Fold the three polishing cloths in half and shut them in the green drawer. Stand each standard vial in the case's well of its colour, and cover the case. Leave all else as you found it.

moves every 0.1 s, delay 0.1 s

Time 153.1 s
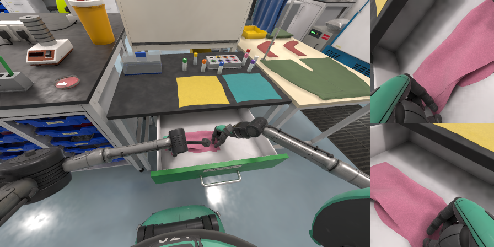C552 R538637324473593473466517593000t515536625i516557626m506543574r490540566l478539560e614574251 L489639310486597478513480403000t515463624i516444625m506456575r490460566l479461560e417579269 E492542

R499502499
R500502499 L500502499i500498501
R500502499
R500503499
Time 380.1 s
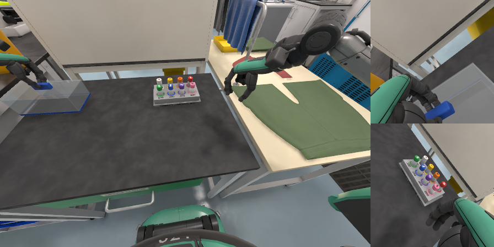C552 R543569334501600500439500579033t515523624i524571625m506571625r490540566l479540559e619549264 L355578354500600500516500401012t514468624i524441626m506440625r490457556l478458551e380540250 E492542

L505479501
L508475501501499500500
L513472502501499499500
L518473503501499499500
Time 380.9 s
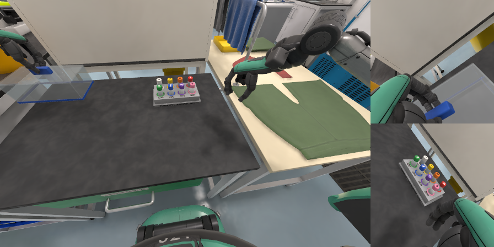C552 R543569334501600500439500579033t515523624i524571625m506571625r490540566l479540559e619549264 L369563357501600502517502402012t514468624i524441626m506440625r490457556l478458551e380535251 E492542

L533490504
L533492505
L533492506
L532494505500499500500
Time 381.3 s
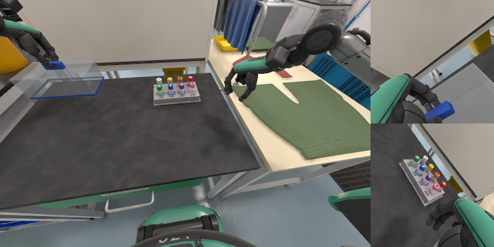C552 R543569334501600500439500579033t515523624i524571625m506571625r490540566l479540559e619549264 L383559359501600502517502402012t514468624i524441626m506440625r490457556l478458551e381534253 E492542

L533495504t505470487i497518492
L533496504
L534496505
L533497505
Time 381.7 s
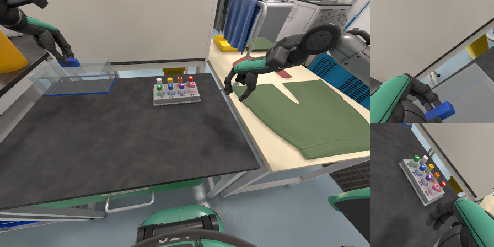C552 R543569334501600500439500579033t515523624i524571625m506571625r490540566l479540559e619549264 L396558362501600502518502402012t514468624i526442626m506440625r490457556l478458551e383534256 E492542

L533497506501500499500
L533497505e508496511
L534497505e509495511
L533496505e510495512
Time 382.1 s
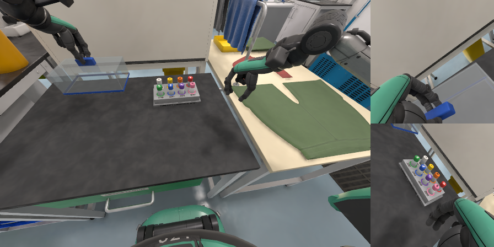C552 R543569334501600500439500579033t515523624i524571625m506571625r490540566l479540559e619549264 L412558365501600503519503402012t514468624i526442626m506440625r490457556l478458551e387533261 E492542

L533497505
L533497505t507469487
L533497505
L533497505
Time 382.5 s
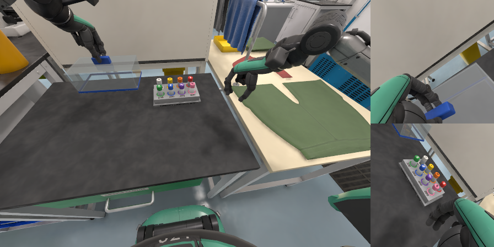C552 R543569334501600500439500579033t515523624i524571625m506571625r490540566l479540559e619549264 L426557367501600503518503402012t515468624i526442626m506441625r490457556l478458551e392532267 E492542

L533498505
L533498505
L534498505
L534497506i494518492e518494514
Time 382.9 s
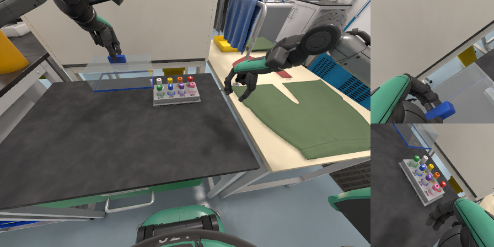C552 R543569334501600500439500579033t515523624i524571625m506571625r490540566l479540559e619549264 L438557369501600503518503402012t515468624i526442626m506441625r490457556l478458551e398531273 E492542

L533498505
L533498505
L533498505
L533498505t504469487m500510495
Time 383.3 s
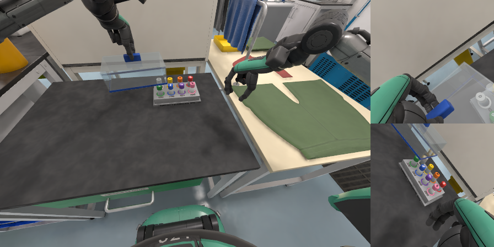C552 R543569334501600500439500579033t515523624i524571625m506571625r490540566l479540559e619549264 L453556372501600503519503402012t518469624i521441626m505443624r490457556l478458551e407530279 E492542

L533499505
L533499505t502469487
L533499505e524495510
L533499505e525494509
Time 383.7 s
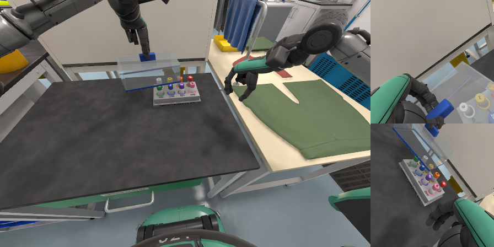C552 R543569334501600500439500579033t515523624i524571625m506571625r490540566l479540559e619549264 L465557374501600503518503402012t517469624i521441626m506443624r490457556l478458551e416529284 E492542

L533499504t501469487e527495509
L533500504e527497508
L533501505
R500500499 L532503505
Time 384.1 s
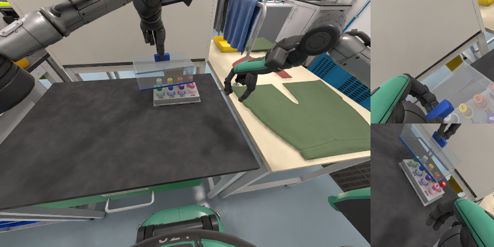C552 R543569334501600500439500579033t515523624i524571625m506571625r490540566l479540559e619549264 L479558377501600503519503402012t516468624i521441626m506442624r490457556l478458551e428527287 E492542

L527510504
L520520502
L510526501t501469487
L503524500
